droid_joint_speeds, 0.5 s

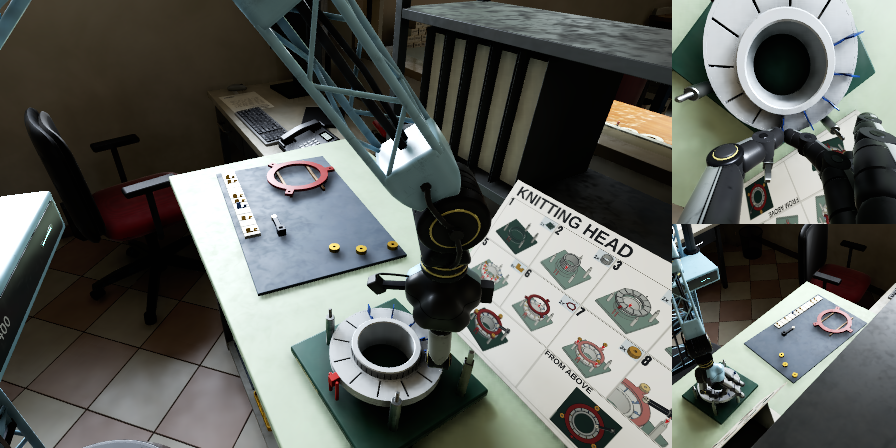R joints 17 41 4 102 4 30 -78, 753 -146 101, 14 5 -99, 48 87 11, 0, tips 0 -11 175, 30 103 174, 0 8 177, -30 98 176. Torso joints 580. Base. Camera 476 -516 632, 23 79 -57, 96 -28 0

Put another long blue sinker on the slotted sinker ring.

[0.00, 0.02, 0.00, 0.00, 0.00, -0.03, 0.00, 1.00, 0.000, 0.000, 0.000, 0.000, 0.000, 0.000, 0.000, 0.000, 0.000, 0.000, 0.000, 0.000, 0.000, 0.000, 0.000, 0.000]
